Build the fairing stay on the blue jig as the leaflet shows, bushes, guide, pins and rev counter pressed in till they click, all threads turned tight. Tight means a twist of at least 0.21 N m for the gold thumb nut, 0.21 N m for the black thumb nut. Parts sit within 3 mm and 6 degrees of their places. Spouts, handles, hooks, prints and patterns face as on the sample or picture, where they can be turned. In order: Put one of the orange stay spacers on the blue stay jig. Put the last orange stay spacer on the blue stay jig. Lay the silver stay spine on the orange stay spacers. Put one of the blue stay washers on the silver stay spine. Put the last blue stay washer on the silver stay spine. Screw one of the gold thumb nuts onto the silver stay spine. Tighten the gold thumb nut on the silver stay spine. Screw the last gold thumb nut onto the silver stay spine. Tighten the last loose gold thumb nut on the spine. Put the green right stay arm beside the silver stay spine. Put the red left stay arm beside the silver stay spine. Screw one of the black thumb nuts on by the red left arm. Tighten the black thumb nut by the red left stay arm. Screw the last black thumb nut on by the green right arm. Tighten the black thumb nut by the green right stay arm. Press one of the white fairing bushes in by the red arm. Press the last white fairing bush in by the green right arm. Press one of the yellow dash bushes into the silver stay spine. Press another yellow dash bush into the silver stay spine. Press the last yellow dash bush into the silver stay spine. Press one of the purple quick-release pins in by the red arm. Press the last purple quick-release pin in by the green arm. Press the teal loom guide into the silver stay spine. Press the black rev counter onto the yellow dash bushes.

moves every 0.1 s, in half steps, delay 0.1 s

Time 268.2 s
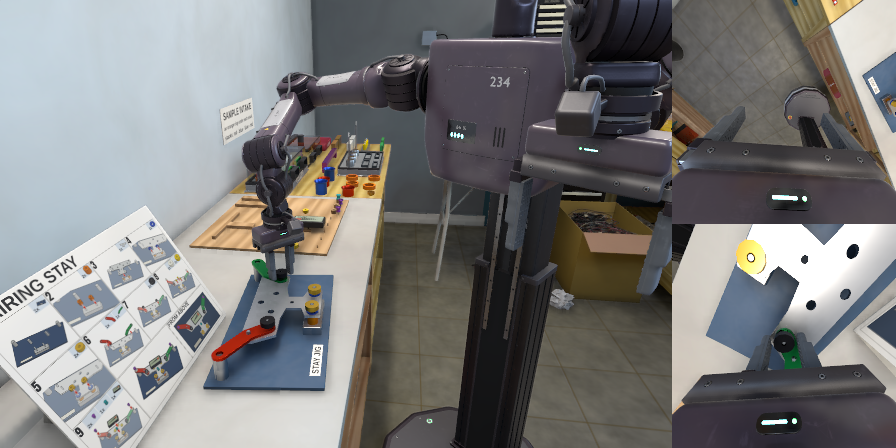C523 R466629477500600501428501430037e476532544 L559552344500600500432500574110e629473369

R502498500498390500500
R502498500500390500500
R504500503500390500500
R502498502500390500500
R502498502500390500500
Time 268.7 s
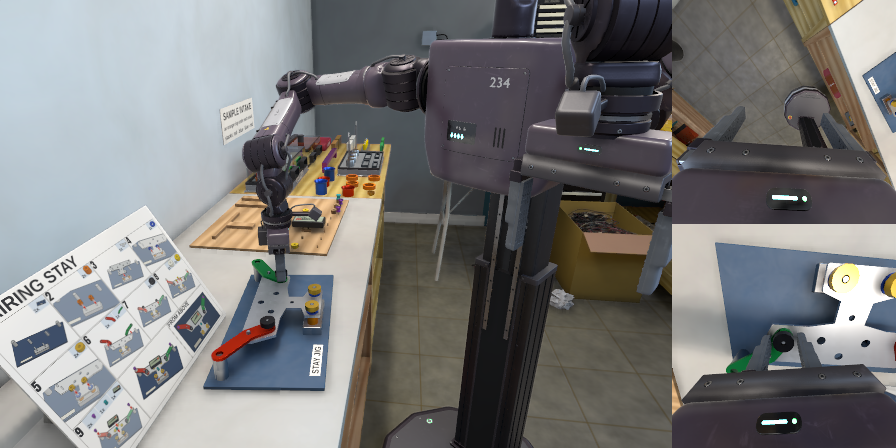C523 R466629477500600500524500403037e476531544 L559552343500600500432500574110e629473369

R502498500500390500500
R502500500500390500500
R502500500500390500500e495494493
R504498501500390500500
R502496498500390500500
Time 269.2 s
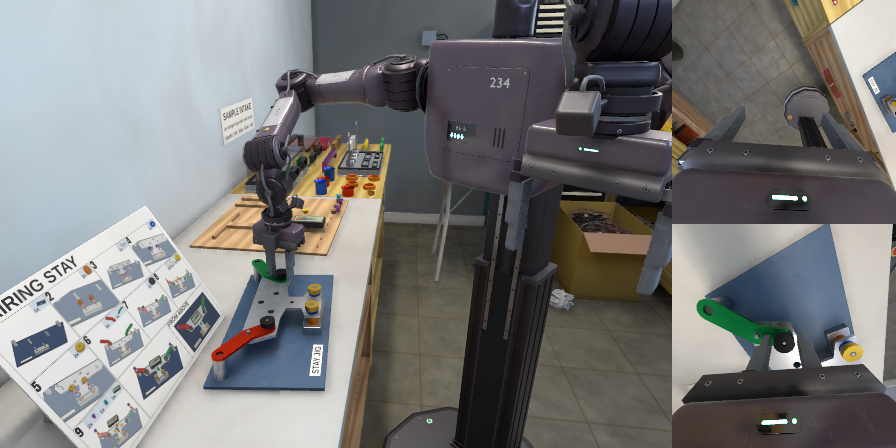C523 R466629477500600501596500472037e476530544 L558552344500600500432500574110e629473369

R502498502500390498500
R502500500500390498500
R502498500500396500463
R502498500500428500500
R502498500500466500500
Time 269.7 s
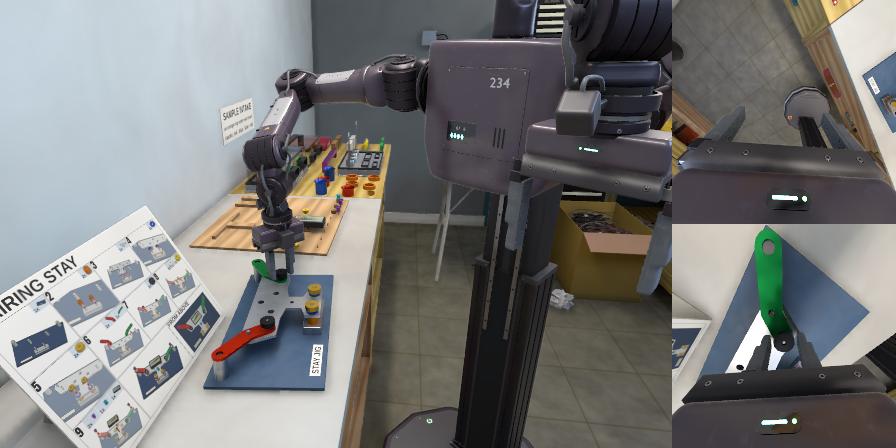C523 R466629477500600501576500565037e476530544 L558552343500600500432500574110e629473370

R502498500500494500500
R502498500500518500500
R502498500500556500500
R502498500500592502500e497496495
R502498500500608502500
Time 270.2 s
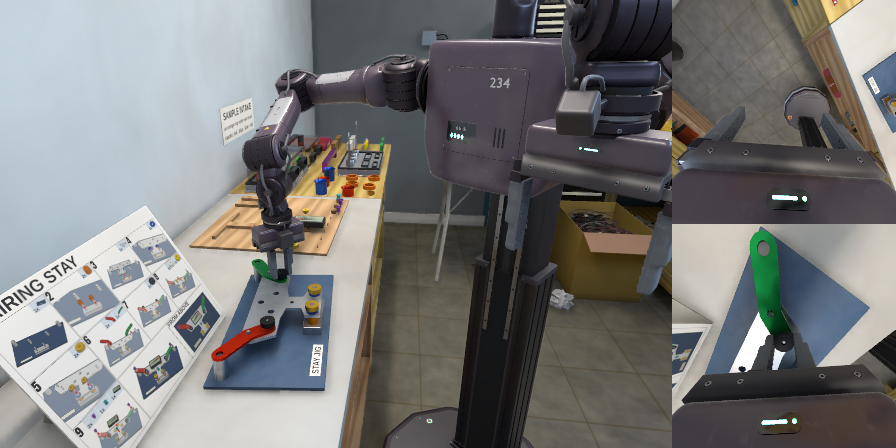C523 R466629477500600501588499548027e476530544 L558552344500600500432500574110e629473370

R502498500500610500500
R502498500500610502500
R502498500500610502500
R502498500500610502500
R502498500500610502500
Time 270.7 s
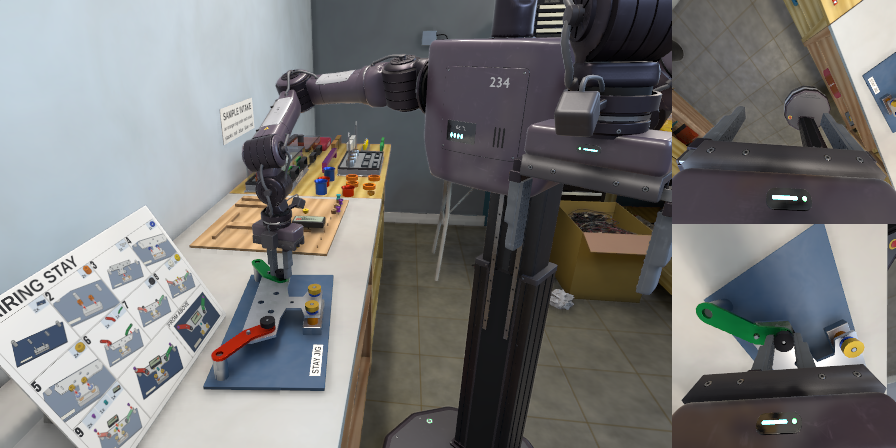C523 R466629477501600500586500448027e476530544 L558552344500600500432500574110e629473369

R502498500500610502500
R502500500502610502500
R502500500502610500500e495498495
R502500500502610500500
R502500500502610500500
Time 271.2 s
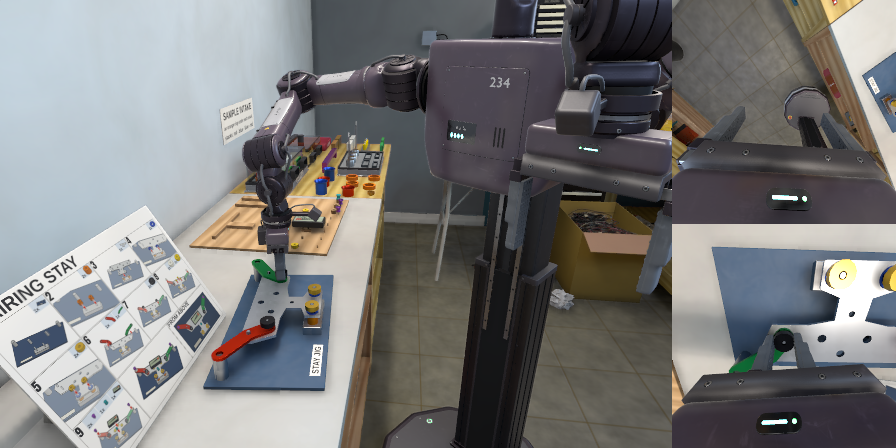C523 R466629477500600500498500400027e476531545 L559552344500600500432500574110e629473369

R502500500502610500500
R502500500502610500500
R502500500500610500500
R502500500500610500500
R502500500500610500500
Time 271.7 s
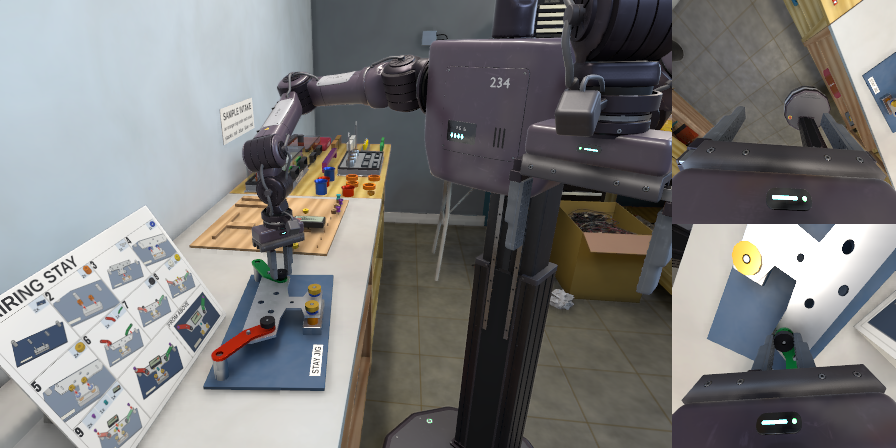C523 R466629477500600500413500451027e476532545 L559552344500600500432500574110e629473369

R502500500500610500500e496498491
R502500500500612500500
R502500500500612500500
R502500500500610500500
R502500500500610500500
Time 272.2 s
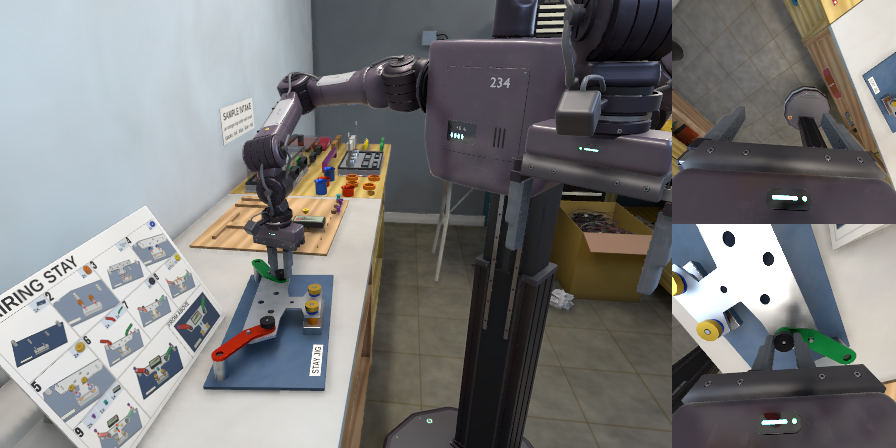C523 R466629477500600500414500551027e476532545 L559552344500600500432500574110e629473369

R502500500500610500500
R502500500500610500500
R502500500500602500510
R502500500502564500500
R502500500502524500500
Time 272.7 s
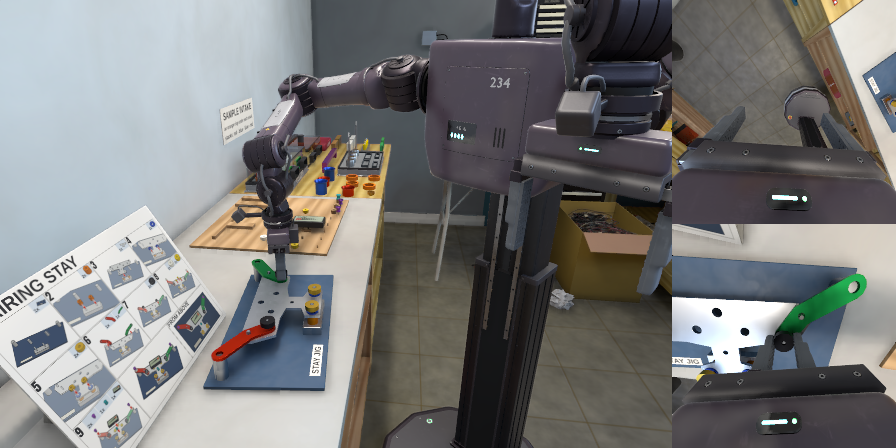C523 R467629477500600500494500600027e477533545 L559552344500600500432500574110e629473369

hold
hold
hold
hold
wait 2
R502498500500454500500
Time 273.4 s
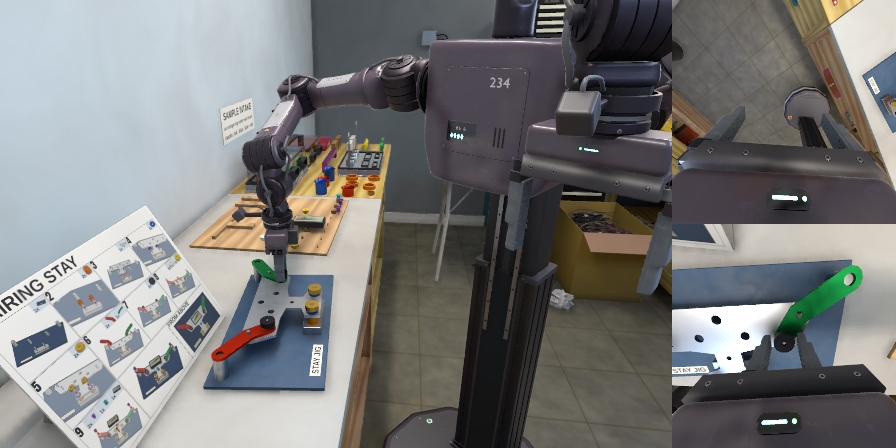C523 R466629477500600501499499600037e477534545 L559552343500600500432500574110e629473369

R502498500500408500500e496494497
R502498500500392500500
R502498500500390500500
R502500500500390498500
R502498502500390500500
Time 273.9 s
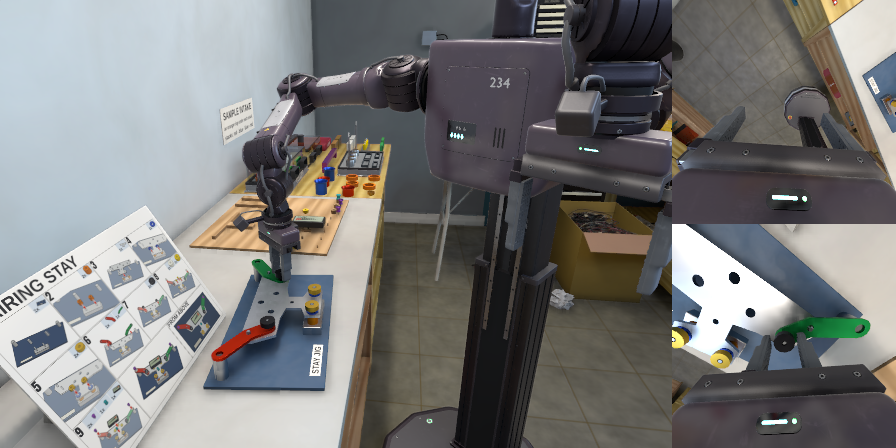C523 R466629477500600500430499572037e476533545 L558552343500600500432500574110e629473369

R502498500500390500500
R502498500500390500500e495494493
R502498500500390500500
R502498500500390500500
R502500502500390500500
